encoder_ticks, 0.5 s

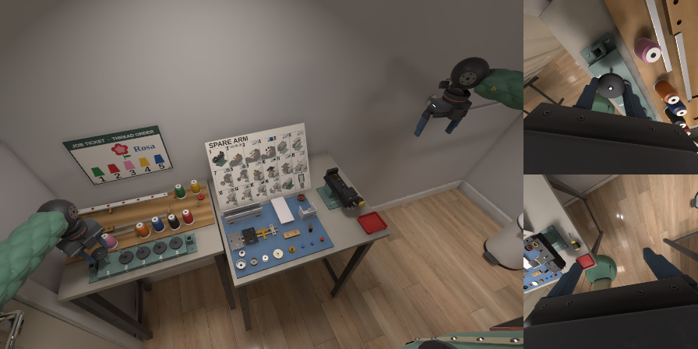R joints 86 58 -79 106 -90 98 -132, 755 -340 1189, 0 0 -100, 0 -100 0, 110. L joints 28 91 -49 86 95 -71 50, 565 847 952, -4 -6 -100, 82 -57 0, 44. Torso joints 801. Base. Camera 125 361 1722, 68 -9 -73, -13 -99 0
3024,2712,1150,3257,1021,3158,542,110,2368,3078,1491,3030,3131,1235,2617,44,801,0,0,2048

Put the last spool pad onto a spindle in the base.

3024,2712,1150,3257,1021,3158,542,110,2344,3040,1477,2997,3111,1274,2611,41,801,0,0,2048
